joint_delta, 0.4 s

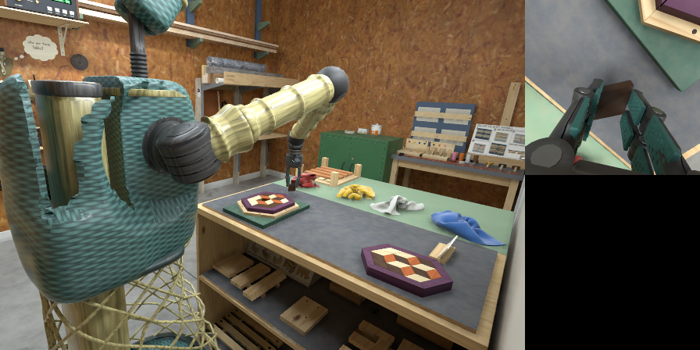R joints 113 11 48 85 -59 -59 23, 812 40 81, -1 0 -100, -54 84 0, 34. Torso joints 595. Base. Camera -304 -841 508, 69 68 -27, 71 -70 4

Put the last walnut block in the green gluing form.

R512502504502509488496494 B500500500
